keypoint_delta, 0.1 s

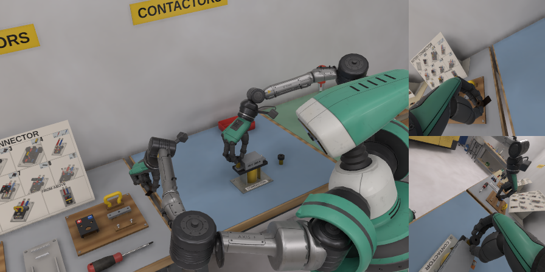R 46 776 1141, 1 100 0, -80 1 -60, 19, tips 13 30 124, 24 64 125, 6 64 125, -10 43 56, -22 42 51. L -239 773 1008, 0 100 0, 77 0 -64, 8, tips 15 -35 124, 23 -59 125, 6 -57 125, -10 -43 56, -22 -42 51. Base. Camera 896, -5 51 86, 100 9 0

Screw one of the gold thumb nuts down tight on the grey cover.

R501499499503501499491500500t499499500i500501500m500501500r500500500l500500500 L500501500493499505505499495t501489496i500507497m500506497r500500500l500500500 B500500500
